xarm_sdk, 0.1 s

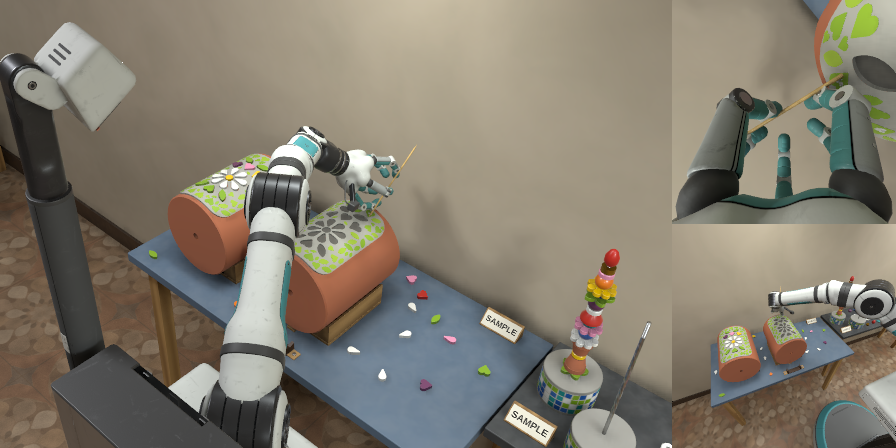R 813 311 286, 71 -37 -60, 39 92 -11, 49, tips 0 -17 141, 38 1 145, 23 33 146, -23 33 146, -38 2 144. Base. Camera -403 -521 1298, 62 50 -61, 65 -76 4
arm.set_servo_cartesian([812.8, 311.2, 285.5, -169.9, 52.1, 165.1])
arm.set_gripper_position(262)
arm.move_thumb(0.0, -16.9, 141.2)
arm.move_index(37.9, 0.6, 144.6)
arm.move_middle(23.4, 32.5, 146.3)
arm.move_ring(-23.3, 32.5, 146.2)
arm.move_little(-37.9, 1.6, 144.1)
base.move(0.0, 0.0, 0.0)

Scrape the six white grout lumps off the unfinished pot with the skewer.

arm.set_servo_cartesian([812.3, 309.0, 284.5, -169.9, 52.2, 165.0])
arm.set_gripper_position(182)
arm.move_thumb(0.0, 9.2, 117.9)
arm.move_index(38.4, -12.3, 146.3)
arm.move_middle(23.3, 33.0, 146.4)
arm.move_ring(-23.4, 32.8, 146.3)
arm.move_little(-38.2, -12.1, 146.4)
